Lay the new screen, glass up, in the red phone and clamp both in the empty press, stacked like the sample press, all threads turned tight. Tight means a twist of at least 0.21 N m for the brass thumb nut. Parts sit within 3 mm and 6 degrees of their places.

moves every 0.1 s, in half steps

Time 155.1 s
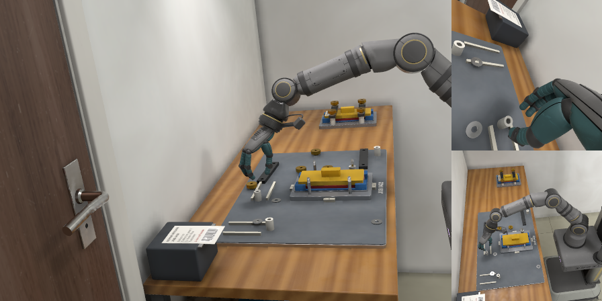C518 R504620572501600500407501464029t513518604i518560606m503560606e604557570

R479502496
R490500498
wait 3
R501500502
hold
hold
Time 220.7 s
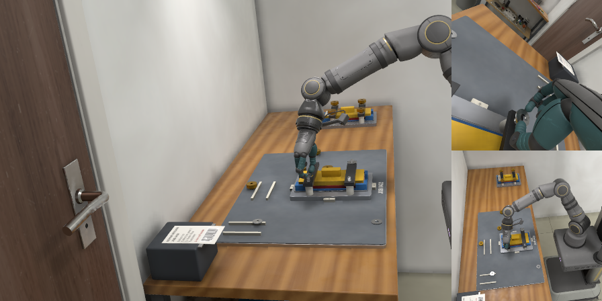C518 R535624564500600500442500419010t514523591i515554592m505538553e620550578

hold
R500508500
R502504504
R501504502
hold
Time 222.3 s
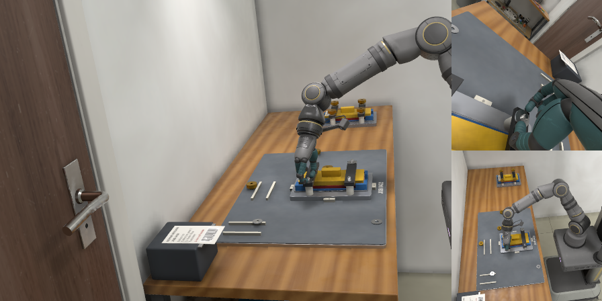C518 R535627564500600500442500419011t515522591i515555592m505538553e620551579

R500496500t499493501i499508500m500499504
R503474497501498502500i499507499m500500505
R510454487501496502500t499497499m500500505
R531458456503486501500t500499499m500500505
R556480422500474500500m500499504
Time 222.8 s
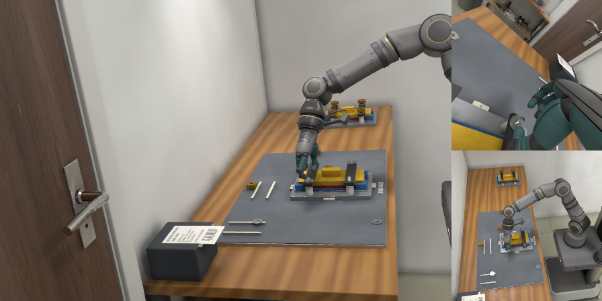C518 R536622563499600500444500417021t513516591i514563591m505537559e622549576

R579502390499464498500m500499503
R593516376499460498500
R598522369499458498500m500500501
R598524367500456500500
R593524376500458500500
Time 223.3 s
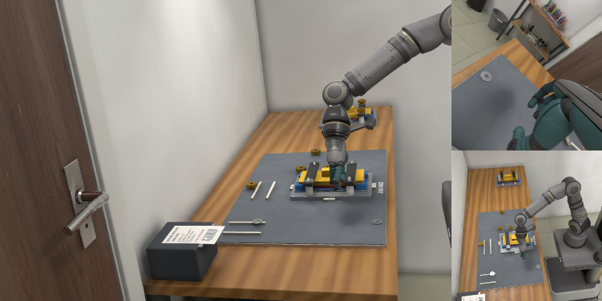C518 R553624540499600500466500406021t514516591i514563591m505536562e629542566

R583522389500462500500
R565518413499472498500e516488461
R546512439499480498500
R528506464499488498500
R516502480
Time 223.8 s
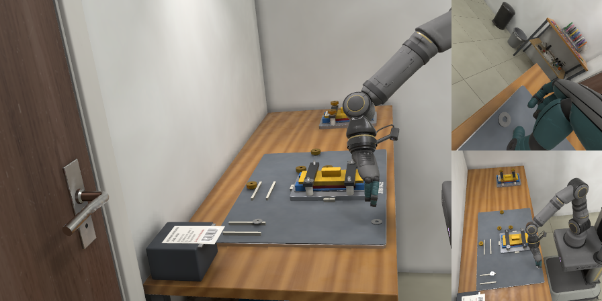C518 R565627524499600501484500401021t514516591i514563591m505536562e632539558

hold
hold
hold
hold
R499514503
R497532503500498500500
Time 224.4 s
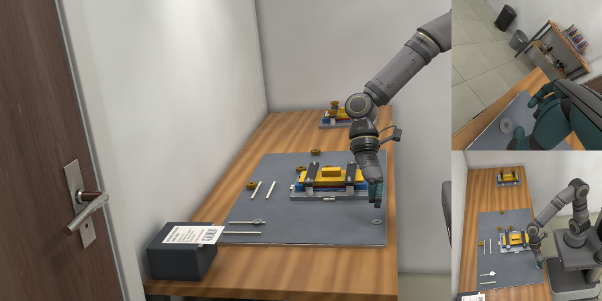C518 R566628522500600500486500401021t514516591i514563591m505536562e632539557

R496550502
R496560502
R498556501
R500546500
R502528499
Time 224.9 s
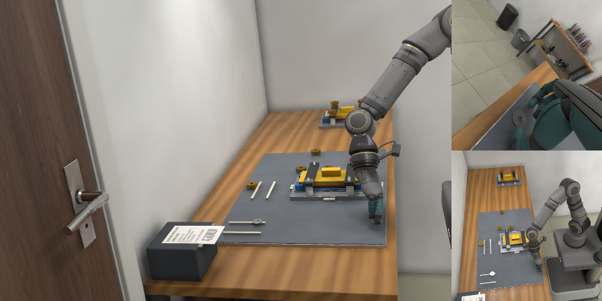C518 R566638522500600500487500401021t514516591i514563591m505536562e626543567

hold
hold
R499502503
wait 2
Rt500503500i500498501
Rt500505500i500496501
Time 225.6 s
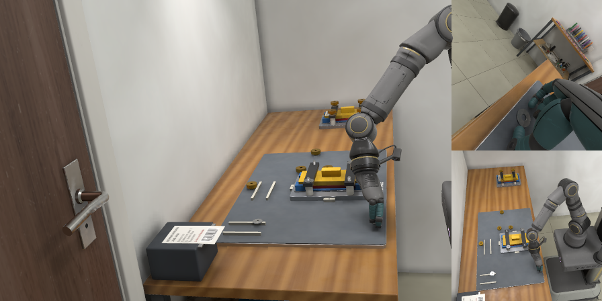C518 R566639522500600500487500401020t514517591i514563591m505536562e625544568

hold
Ri500495500
Rt500502500
Ri501495500
Rt501502500i501495500
